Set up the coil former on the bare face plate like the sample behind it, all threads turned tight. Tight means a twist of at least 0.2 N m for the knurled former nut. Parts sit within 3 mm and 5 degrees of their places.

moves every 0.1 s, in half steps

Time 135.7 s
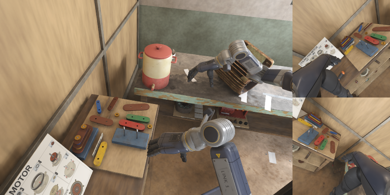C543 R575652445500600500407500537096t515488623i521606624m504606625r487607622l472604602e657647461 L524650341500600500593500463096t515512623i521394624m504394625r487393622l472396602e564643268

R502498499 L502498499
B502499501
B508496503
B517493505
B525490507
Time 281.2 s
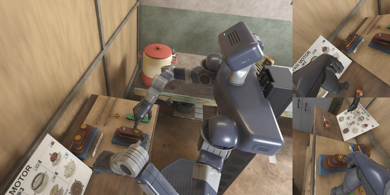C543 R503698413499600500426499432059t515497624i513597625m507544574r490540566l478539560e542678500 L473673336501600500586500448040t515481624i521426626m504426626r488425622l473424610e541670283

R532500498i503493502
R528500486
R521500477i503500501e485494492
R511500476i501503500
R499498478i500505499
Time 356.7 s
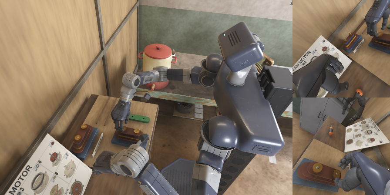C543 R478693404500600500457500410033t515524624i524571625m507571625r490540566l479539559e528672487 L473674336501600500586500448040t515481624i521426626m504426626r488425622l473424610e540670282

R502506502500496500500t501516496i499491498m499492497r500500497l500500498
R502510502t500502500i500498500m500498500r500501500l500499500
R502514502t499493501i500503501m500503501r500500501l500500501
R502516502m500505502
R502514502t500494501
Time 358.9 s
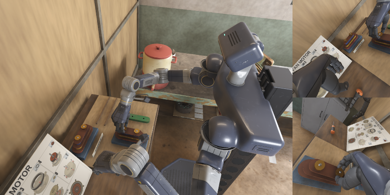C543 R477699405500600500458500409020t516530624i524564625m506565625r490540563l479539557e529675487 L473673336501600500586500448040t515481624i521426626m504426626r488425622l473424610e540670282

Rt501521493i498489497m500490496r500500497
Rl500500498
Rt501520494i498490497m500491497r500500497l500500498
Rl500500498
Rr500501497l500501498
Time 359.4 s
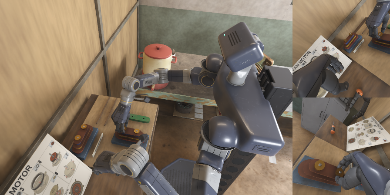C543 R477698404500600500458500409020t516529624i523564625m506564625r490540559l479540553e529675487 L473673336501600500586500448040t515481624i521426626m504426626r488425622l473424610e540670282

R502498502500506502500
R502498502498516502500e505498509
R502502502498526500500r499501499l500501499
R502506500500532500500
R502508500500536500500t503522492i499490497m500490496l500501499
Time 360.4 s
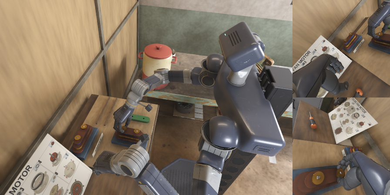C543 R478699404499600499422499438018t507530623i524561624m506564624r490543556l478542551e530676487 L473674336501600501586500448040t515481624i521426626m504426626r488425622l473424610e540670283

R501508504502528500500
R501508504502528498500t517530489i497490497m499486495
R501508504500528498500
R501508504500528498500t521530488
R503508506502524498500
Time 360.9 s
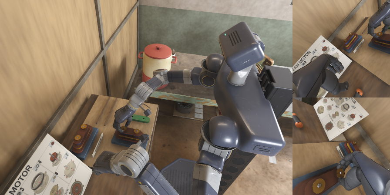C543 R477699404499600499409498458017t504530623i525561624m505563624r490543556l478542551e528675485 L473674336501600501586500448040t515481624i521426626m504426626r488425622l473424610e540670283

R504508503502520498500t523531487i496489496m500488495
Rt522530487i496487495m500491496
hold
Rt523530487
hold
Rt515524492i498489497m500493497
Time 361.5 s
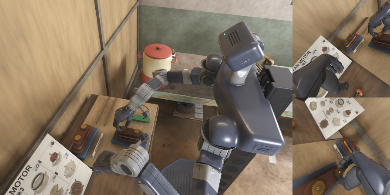C543 R477699405498600500406498465016t506531623i524563624m505561624r490543556l478542551e528675484 L473673336501600500586500448040t515481624i521426626m504426626r488425622l473424610e540670283

R506502497t507508499i499496499m500498499
R506496497t500499500i500501500m500501500
R506496497t500498500i500502500m500502500
R506496499500500498500t500497500i500503500m500503500
R504496501500488500500t500496500i500504500m500503500
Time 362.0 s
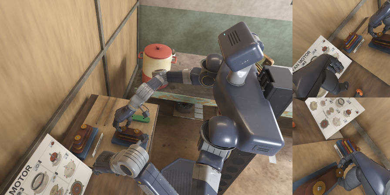C543 R477698404500600500407500464022t506528623i524566624m505565624r490543556l478542551e527675483 L473673336501600501586500448040t515481624i521426626m504426626r488425622l473424610e541670282

R504498501500474500500t505493500i500507500m500506500r500500503l501498502
R502500502500460500500t507495501i500504501m501507501r500499504l500499503e511498521
R502500502500448500500t507497501i500501501r500498507l501498506
R502500502500442500500m501501501r500499504
R502498502498444500500t503500500i500499500r500501504l500500503
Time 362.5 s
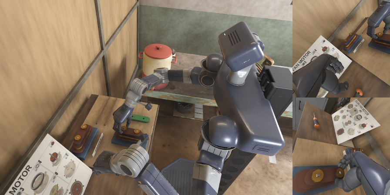C543 R478698404500600501427500431034t513522624i524570625m506572625r490541562l479540557e530675488 L473673336501600500586500448040t515481624i521426626m504426626r488425622l473424610e541670282

R502498502498454500500t502500500r500500502l500500502
R502500502500466500500r500500502l500500502
R502498502500482500500i500501500
R502498502r500499501
Rr500499501
hold
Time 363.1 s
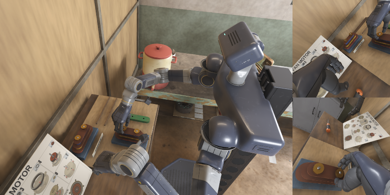C543 R477698404500600500448500415033t515522624i524571625m506571625r490540565l478540559e530675488 L473673336501600500586500448040t515481624i521426626m504426626r488425622l473424610e541670283

Rt500503500i500496500m500495500
Rt500504501i500495500
Ri500495500m500494500
Rt500504500i500495500m500494500
Rt500506500i500495500m500499500
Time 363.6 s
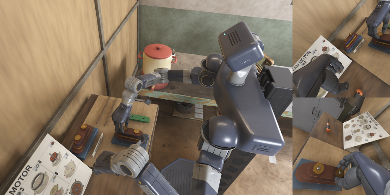C543 R477698404500600500448500415023t515526625i524565625m506565626r490540566l478540559e530675488 L473674336501600500586500448040t515481624i521426626m504426626r488425622l473424610e541670283

Rt500503500i500495500
Ri499499500m500497499
Rt501513496i499494498m500491497r500500499l500500499
Rt502522492i498490496m499486495r500500497l501500497
Rt502523492i498489496
Rt502524492i498488496m499486494r500500497
Rr500500497l500500498
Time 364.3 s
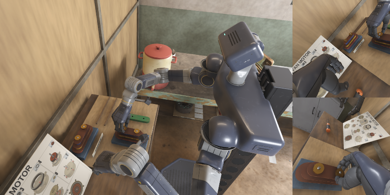C543 R477698404500600500448500415019t516529624i524563625m506564626r490540563l479540556e530675488 L473674336501600500586500448040t515481624i521426626m504426626r488425622l473424610e541670283

Rl500500498
Rt502525491i498488496r500500497l500501498
Ri498487496m500486494r500501497l501501498
Rt502526490l500501498
R502502502500508500500t502527490m500485494r500501498l500501498
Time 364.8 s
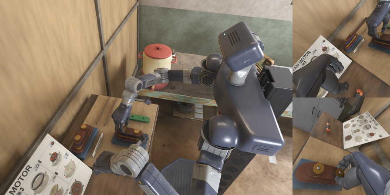C543 R477698404500600500447500415019t516529624i524563625m506563626r490541558l479541553e530675488 L473674336501600500586500448040t515481624i521426626m504426626r488425622l473424610e541670283

R502504502500516500500t502528489i497486495e501498504
R502508502500522500500t502530488i497485494m499484493r499501498l500501498
R502512502500526500500t503531488m499483493
R503512504500528500500r500501499
R501512504502528500500t507531488i497486495r500502499
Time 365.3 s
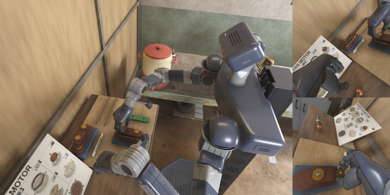C543 R478699404499600499429499429018t510529624i524561625m506564626r490542556l478542551e530675488 L473673336501600501586500448040t515481624i521426626m504426626r488425622l473424610e540670283

R501514504502528498500
R501514504500530498500
R501514506500530500500t511531488
R501512506502528500500e497502494
R499512506502526498500t514531488e495498495
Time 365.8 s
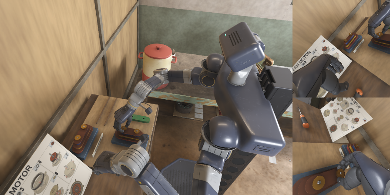C543 R478699404498600500414499449017t507529624i524560624m506564626r490543555l478542551e529675486 L473673336501600501586500448040t515481624i521426626m504426626r488425622l473424610e540670283

R499512508500520498500
R501512508500512498500t516532488
Rt517532487m499482492
hold
Rt519532487
Rt515525492i498490497m499486495
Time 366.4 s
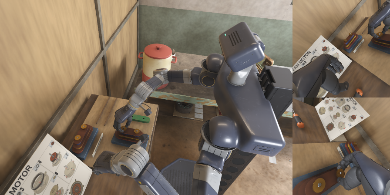C543 R478699404499600499411499454017t507530623i524560625m506564625r490543555l478542551e528675486 L473673336501600501586500448040t515481624i521426626m504426626r488425622l473424610e540670283

R501504506t505508499i499497499m500495499
R501498506t499499500i500501500m500501500
R501498506t499498500i500502500m500502500
R501496506t499497500i500503500m500503500
R503484506t500496500i499503500m500504500
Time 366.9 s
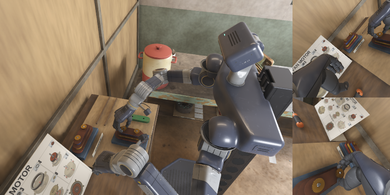C543 R477698404500600500411500455023t507527624i525564625m506567626r490543555l478542551e528675485 L473674336501600500586500448040t515481624i521426626m504426626r488425622l473424610e540670283

R503472504t504491500i500510500m500509500r500498504l500498504
R504470499t506493500i499511499m500507499l500499503
R502474500t506496500i500508500r500498507l501498506
R502486500t504499500i500502500l500499502
Rr500500502l500500502
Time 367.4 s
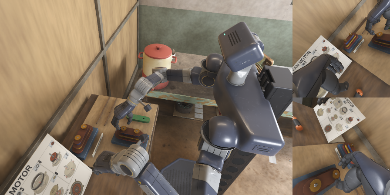C543 R477692404500600500411500455041t513519624i524575625m506575625r490541562l478540556e526671485 L473673336501600500586500448040t515481624i521426626m504426626r488425622l473424610e540670283

R502498502r500500502l500500502
Rt501500500r500500502
R502494502
R503476506r500500502l501500502
R506454513500502500500e490470503
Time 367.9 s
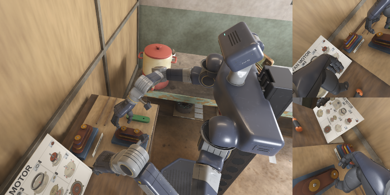C543 R478688405500600500411500455040t515519624i524574625m506575625r490541565l479540559e526670485 L473674336501600500586500448040t515481624i521426626m504426626r488425622l473424610e540670282

R515446536500504500500r500499501e501470522
R523450564500508500500l500499501e517482540
R527466585500510500500e533494552
R531482595500510500500
R533490597500510498500
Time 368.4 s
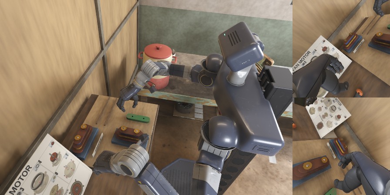C543 R484679425499600500407499463040t515519624i524574625m506575625r490540566l479539560e532667497 L473673336501600500586500448040t515481624i521426626m504426626r488425622l473424610e540670282

R533492597500512498500
R531490597500512500500e564512554
R531490597502510500500
R531490597502510500500
R531490597500512500500
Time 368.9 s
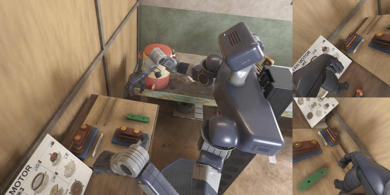C543 R492676452499600500404499473040t515519624i524574625m506575625r490540566l479539560e551672511 L473673336501600501586500448040t515481624i521426626m504426626r488425622l473424610e540670282

R533490597500512498500e571512533
R533490597500512498500e570508527
R530490591500510500500e563512518
R527492583502508500500e554508515
R521494564502508500500e542504511
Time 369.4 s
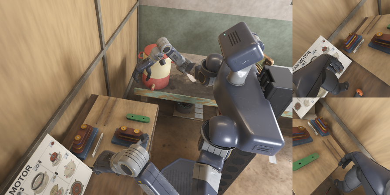C543 R500674477500600500401500483040t515519624i524574625m506575625r490540566l478539560e569675517 L473673336501600500586500448040t515481624i521426626m504426626r488425622l473424610e540670282

R514494545500506500500
R509496523
hold
hold
hold
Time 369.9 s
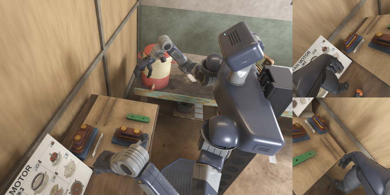C543 R501673481500600500401500485040t515519624i524574625m506575625r490540566l479539560e573676518 L473673336501600500586500448040t515481624i521426626m504426626r488425622l473424610e540670283

hold
hold
hold
hold
hold
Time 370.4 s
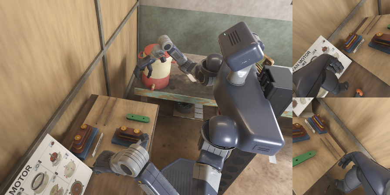C543 R501673481500600500401500485040t515519624i524574625m506575625r490540566l479539560e573676518 L473673336501600500586500448040t515481624i521426626m504426626r488425622l473424610e540670283

hold
hold
hold
hold
hold
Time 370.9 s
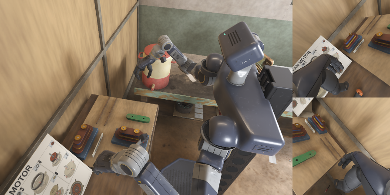C543 R501673481500600500401500485040t515519624i524574625m506575625r490540566l479539560e573676518 L473673336501600500586500448040t515481624i521426626m504426626r488425622l473424610e540670283

done
